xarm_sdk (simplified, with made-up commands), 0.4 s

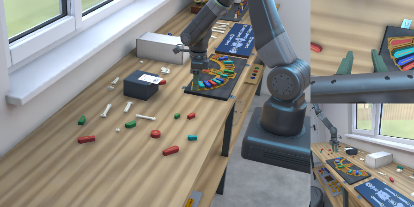R 422 -181 76, 0 -1 -100, 23 -97 1, 40. Base. Camera 35 1392 833, 30 -83 -47, -94 -35 3
arm.set_servo_cartesian([422.4, -180.9, 76.2, 179.6, 0.1, 13.5])
arm.set_gripper_position(307)
base.move(0.0, 0.0, 0.0)

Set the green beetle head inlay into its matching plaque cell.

arm.set_servo_cartesian([438.4, -70.3, 74.5, 180.2, 0.2, -13.4])
base.move(0.0, -0.1, 0.0)
